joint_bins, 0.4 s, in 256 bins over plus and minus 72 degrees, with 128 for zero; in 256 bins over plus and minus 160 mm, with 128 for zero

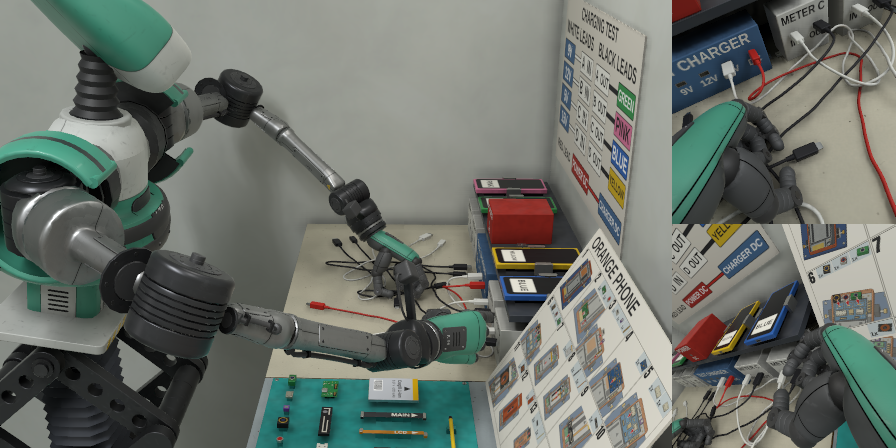R joints 95 46 -116 91 -121 -16 -73, 588 -30 115, -4 96 -29, 100 3 -3, 6, tips 17 31 106, 18 62 108, 6 43 74, -10 40 66, -21 39 60. L joints 98 73 -120 109 -115 21 -127, 501 245 -3, -3 -37 -93, -100 7 0, 10, tips 18 -30 107, 17 -65 108, 7 -43 74, -10 -40 66, -22 -39 59. Torso joints 229. Base. Camera 503 -1185 714, -8 93 -36, 100 8 -2

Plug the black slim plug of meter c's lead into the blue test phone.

128 128 128 128 128 128 128 17 128 128 128 128 128 128 128 128 128 128 128 128 128 128 128 126 129 131 130 118 132 141 24 128 127 128 128 130 128 128 128 128 128 128 128 128 128 128 128 128 128 128
